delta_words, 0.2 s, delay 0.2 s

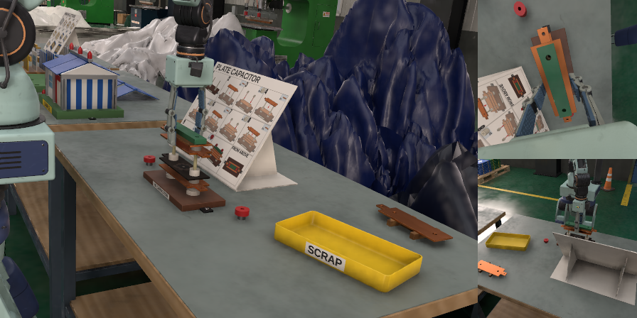R -97 316 1210, 0 100 0, -86 0 -51, 55. Base. Camera 457, 3 29 96, 100 -9 0

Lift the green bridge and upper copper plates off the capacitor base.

R left 34 up 31 away 5 tipaway 0 close 9 B500500500
